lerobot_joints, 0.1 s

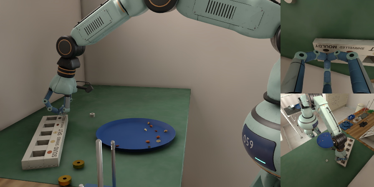R joints 28 60 56 5 41 -88, 632 -343 47, 25 -13 -96, 52 85 2, 3, tips 0 -10 132, 7 4 132, -9 6 133. Torso joints 281. Base. Camera 523 631 363, -19 -95 -25, -98 20 0
{"j1.pos": 27.6, "j2.pos": 59.7, "j3.pos": 56.1, "j4.pos": 4.9, "j5.pos": 41.4, "j6.pos": -88.5, "grip.pos": 2, "thumb_x.pos": 0.0, "thumb_y.pos": -9.8, "thumb_z.pos": 132.4, "index_x.pos": 6.8, "index_y.pos": 4.2, "index_z.pos": 132.1, "middle_x.pos": -9.2, "middle_y.pos": 5.5, "middle_z.pos": 132.7, "t1.pos": 281.2, "forward.pos": 0.0, "left.pos": 0.0, "turn_left.pos": 0.0}

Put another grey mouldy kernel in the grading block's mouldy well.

{"j1.pos": 27.3, "j2.pos": 64.9, "j3.pos": 46.6, "j4.pos": 4.9, "j5.pos": 44.5, "j6.pos": -88.6, "grip.pos": 0, "thumb_x.pos": 0.0, "thumb_y.pos": -5.9, "thumb_z.pos": 129.5, "index_x.pos": 3.3, "index_y.pos": 2.1, "index_z.pos": 129.7, "middle_x.pos": -3.3, "middle_y.pos": 1.6, "middle_z.pos": 128.8, "t1.pos": 281.2, "forward.pos": -0.1, "left.pos": 0.0, "turn_left.pos": 0.0}
